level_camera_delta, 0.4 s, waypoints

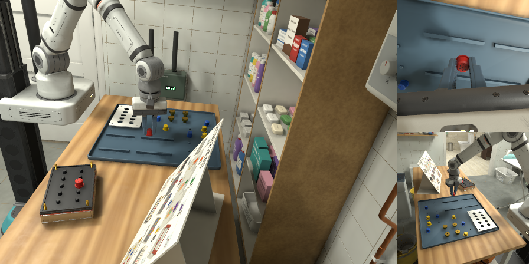R -120 522 883, 1 100 0, -97 1 -24, 19. Base. Camera 614, 5 50 86, 99 -10 0

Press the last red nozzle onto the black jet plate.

R411493386500500500491
